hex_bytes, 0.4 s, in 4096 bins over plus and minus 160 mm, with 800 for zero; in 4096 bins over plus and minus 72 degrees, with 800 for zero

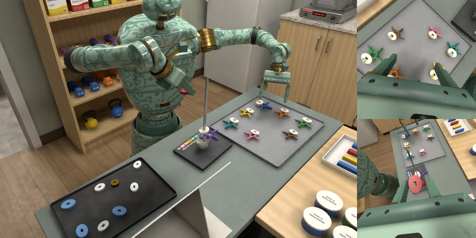R 23 422 763, 55 73 40, 60 -1 -80, 42. L 426 632 1041, -15 83 -53, -96 0 28, 98. Base. Camera 1503, -1 58 81, 100 1 0

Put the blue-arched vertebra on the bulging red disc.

AC882581F89080276DB4D3A58D36D56A98D39B51D1800800800
